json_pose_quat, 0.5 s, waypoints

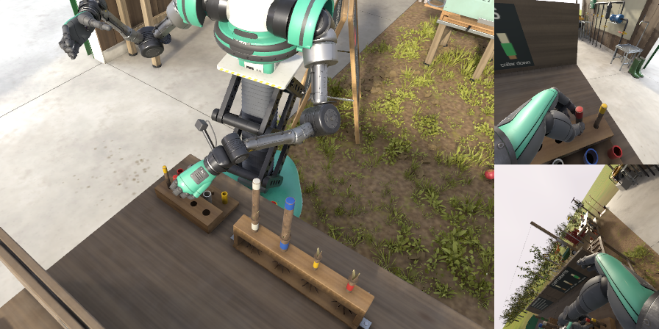R 490 -270 424, 35 94 4, 93 -34 -10, 96, tips 15 -12 123, 21 106 124, 4 106 125, -13 107 122, -28 104 102. L 599 54 105, -14 -59 -79, -98 19 4, 2, tips 15 -35 124, 16 -61 125, 7 -44 72, -10 -40 64, -21 -39 58. Base. Camera 1144 567 953, -61 -32 -73, -47 88 0
{"right": {"position": [0.490, -0.270, 0.424], "rotation": [0.440, -0.586, -0.367, -0.573], "gripper": 0.096, "thumb": [0.015, -0.012, 0.123], "index": [0.021, 0.106, 0.124], "middle": [0.004, 0.106, 0.125], "ring": [-0.013, 0.107, 0.122], "little": [-0.028, 0.104, 0.102]}, "left": {"position": [0.599, 0.054, 0.105], "rotation": [0.260, 0.607, -0.726, 0.192], "gripper": 0.002, "thumb": [0.015, -0.035, 0.124], "index": [0.016, -0.061, 0.125], "middle": [0.007, -0.044, 0.072], "ring": [-0.010, -0.040, 0.064], "little": [-0.021, -0.039, 0.058]}, "base": [0.000, 0.000, 0.000]}

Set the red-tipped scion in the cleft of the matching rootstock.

{"right": {"position": [0.489, -0.270, 0.424]}, "left": {"position": [0.600, 0.054, 0.126], "gripper": 0.000, "thumb": [0.016, -0.046, 0.121], "index": [0.017, -0.049, 0.122], "middle": [0.007, -0.044, 0.067], "ring": [-0.010, -0.040, 0.059], "little": [-0.021, -0.040, 0.054]}}
